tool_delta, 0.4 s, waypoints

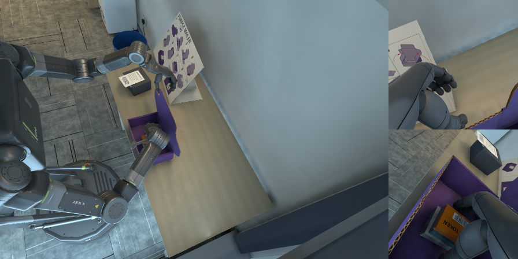R -65 1054 544, 4 100 1, -37 0 93, 96, tips 15 -11 123, 21 105 125, 4 106 126, -13 106 122, -28 104 102. L -7 902 740, 13 94 -32, -93 0 -38, 50, tips 15 -14 124, 21 -79 125, 4 -79 126, -12 -80 122, -27 -82 109. Base. Camera 1862, 12 86 50, 99 -14 0

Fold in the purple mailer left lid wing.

R499499500t500500500i500500500m500500500r501500500l500500500 L499500504501500500499t500500500i500501500m500500500r500500500l500500500 B501500500
